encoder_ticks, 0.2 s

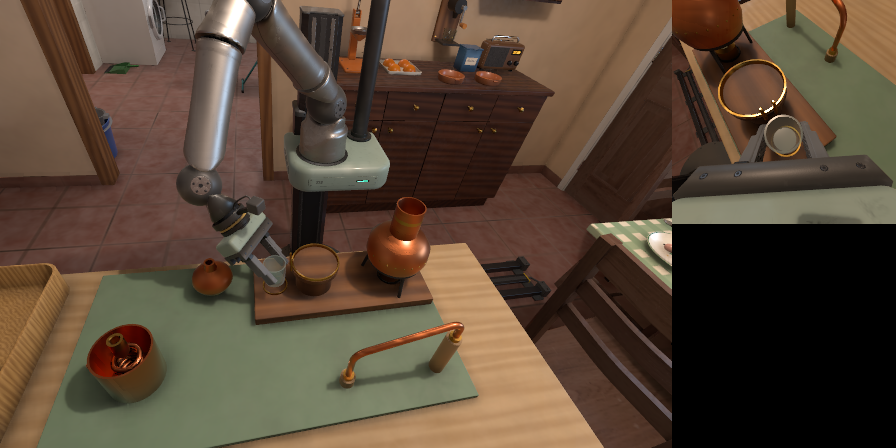R joints 53 39 20 108 40 49 51, 505 -179 890, 33 58 -75, 87 -50 0, 46. Torso joints 502. Camera 960 -204 1429, -72 22 -66, 20 97 11
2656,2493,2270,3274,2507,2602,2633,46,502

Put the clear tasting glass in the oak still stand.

2657,2503,2270,3270,2508,2605,2631,41,502
